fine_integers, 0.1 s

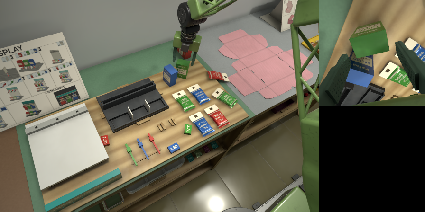R 845 -121 122, 0 0 -100, -78 -62 0, 76. Base. Camera 323 420 806, 45 -36 -82, -57 -82 5
84536,-12088,12157,-28312,13609,-33,7614,0,0,0

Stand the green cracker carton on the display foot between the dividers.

85027,-12588,9857,-28373,13486,-26,7613,-2,-3,2
